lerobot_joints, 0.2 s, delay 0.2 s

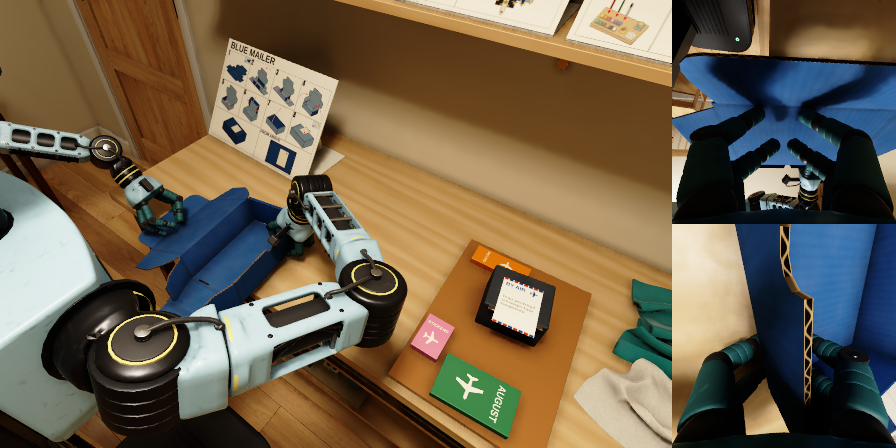R joints 74 31 -91 89 -91 63 145, 487 -25 23, 0 37 -93, -1 93 37, 27, tips 18 -21 132, 19 22 131, -19 21 131, -19 -21 131. L joints 18 88 -48 118 -56 45 9, 359 234 30, 9 -70 -71, 99 13 -1, 33, tips 18 22 129, 19 -27 130, -19 -12 126, -19 12 126. Torso joints 660. Base. Camera 41 -485 743, 57 40 -72, 59 -81 2
{"right_j1.pos": 74.3, "right_j2.pos": 30.5, "right_j3.pos": -90.6, "right_j4.pos": 88.5, "right_j5.pos": -90.8, "right_j6.pos": 62.7, "right_j7.pos": 144.8, "right_grip.pos": 24, "right_thumb_x.pos": 18.3, "right_thumb_y.pos": -20.9, "right_thumb_z.pos": 131.6, "right_index_x.pos": 18.6, "right_index_y.pos": 22.1, "right_index_z.pos": 131.4, "right_middle_x.pos": -18.6, "right_middle_y.pos": 21.1, "right_middle_z.pos": 131.1, "right_ring_x.pos": -18.6, "right_ring_y.pos": -21.1, "right_ring_z.pos": 131.5, "left_j1.pos": 17.7, "left_j2.pos": 88.2, "left_j3.pos": -48.0, "left_j4.pos": 117.6, "left_j5.pos": -56.4, "left_j6.pos": 44.6, "left_j7.pos": 9.2, "left_grip.pos": 30, "left_thumb_x.pos": 18.4, "left_thumb_y.pos": 22.0, "left_thumb_z.pos": 128.8, "left_index_x.pos": 18.6, "left_index_y.pos": -27.4, "left_index_z.pos": 130.2, "left_middle_x.pos": -18.6, "left_middle_y.pos": -11.7, "left_middle_z.pos": 125.8, "left_ring_x.pos": -18.6, "left_ring_y.pos": 11.6, "left_ring_z.pos": 126.0, "t1.pos": 659.7, "forward.pos": 0.0, "left.pos": 0.0, "turn_left.pos": 0.0}

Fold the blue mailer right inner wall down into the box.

{"right_j1.pos": 74.1, "right_j2.pos": 30.2, "right_j3.pos": -90.8, "right_j4.pos": 88.3, "right_j5.pos": -91.0, "right_j6.pos": 62.6, "right_j7.pos": 145.1, "right_grip.pos": 24, "right_thumb_x.pos": 19.2, "right_thumb_y.pos": -22.1, "right_thumb_z.pos": 131.6, "right_index_x.pos": 18.6, "right_index_y.pos": 21.0, "right_index_z.pos": 131.4, "right_middle_x.pos": -18.6, "right_middle_y.pos": 16.8, "right_middle_z.pos": 130.2, "right_ring_x.pos": -18.6, "right_ring_y.pos": -23.2, "right_ring_z.pos": 131.7, "left_j1.pos": 17.5, "left_j2.pos": 87.7, "left_j3.pos": -48.2, "left_j4.pos": 118.3, "left_j5.pos": -57.3, "left_j6.pos": 42.8, "left_j7.pos": 9.7, "left_grip.pos": 76, "left_thumb_x.pos": 18.4, "left_thumb_y.pos": 47.6, "left_thumb_z.pos": 131.1, "left_index_x.pos": 18.6, "left_index_y.pos": -55.3, "left_index_z.pos": 130.3, "left_middle_x.pos": -18.6, "left_middle_y.pos": -45.7, "left_middle_z.pos": 130.8, "left_ring_x.pos": -18.6, "left_ring_y.pos": 45.6, "left_ring_z.pos": 131.0, "t1.pos": 658.9, "forward.pos": 0.0, "left.pos": -0.1, "turn_left.pos": 0.0}
